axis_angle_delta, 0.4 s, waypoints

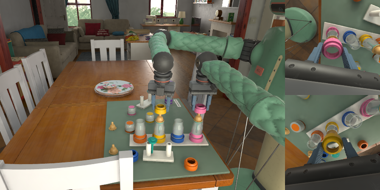R 721 78 968, 0 0 -100, -91 42 0, 52. L 544 104 969, 0 0 -100, 98 -17 0, 52. Base. Camera 958 870 1393, -17 -90 -40, -98 19 1

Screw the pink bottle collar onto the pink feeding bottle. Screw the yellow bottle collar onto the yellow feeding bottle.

right position: 0.0 -0.2 -0.5; gripper: 4.4
left position: 0.0 -0.1 0.0; gripper: 4.4
base: 0.0 0.0 0.0
